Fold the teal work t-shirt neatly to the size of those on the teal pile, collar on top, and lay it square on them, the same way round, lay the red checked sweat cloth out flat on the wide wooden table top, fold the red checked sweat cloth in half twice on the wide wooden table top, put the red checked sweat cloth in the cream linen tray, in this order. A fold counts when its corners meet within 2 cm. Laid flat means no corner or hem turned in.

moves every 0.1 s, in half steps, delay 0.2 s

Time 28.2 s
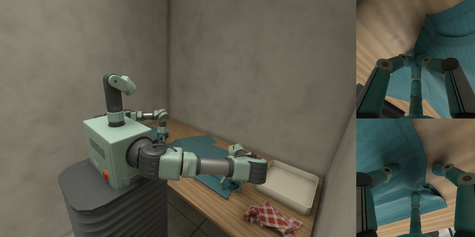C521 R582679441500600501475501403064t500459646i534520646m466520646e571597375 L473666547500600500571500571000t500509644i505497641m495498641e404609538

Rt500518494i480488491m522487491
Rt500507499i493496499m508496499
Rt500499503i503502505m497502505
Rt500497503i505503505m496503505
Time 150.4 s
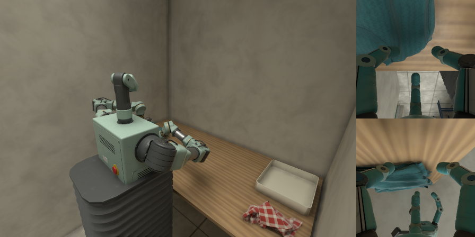C521 R462657527455577545411468466080t500452646i541524646m459524647e534626448 L431654550500600500597500474061t500539647i533481647m467481647e362586534

L505544497t500495499i494503499m506503499
L505544497t500499500i499500500m502501500
L503540497t500499500
L503534497t500499500i501499500
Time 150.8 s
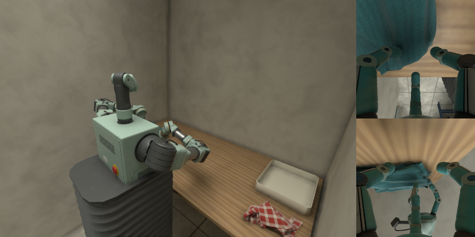C521 R462657527455577545411468466080t500452646i541524646m459524647e534626448 L432661551500600500597500474054t500536646i530483646m470483647e364588536

L501526496t500499500
L501520496
hold
hold
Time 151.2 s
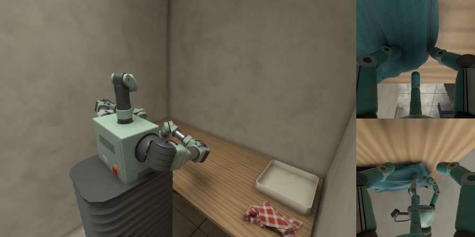C521 R462657527455577545411468466080t500452646i541524646m459524647e534626448 L432667550500600500597500475054t500535647i531482646m470482647e366589536

Li500501501
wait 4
Lt500498500i497502500m504502499
Lt500491498i489507497m512507496
Lt500484495i480512493m520512492
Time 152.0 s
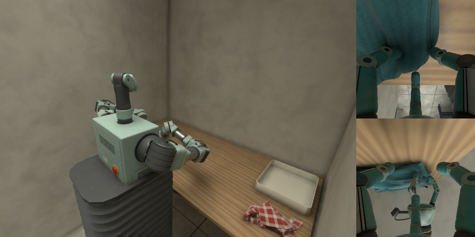C521 R462657527455577545411468466080t500452646i541524646m459524647e534626448 L432668551500600501597500475054t500535647i530482646m470482647e366590537

Lt500485495i480512492m518511492
Lt500492498i490506497m508505498
Lt500499501i500500501m500500502
Lt500502502i504498503m497498503
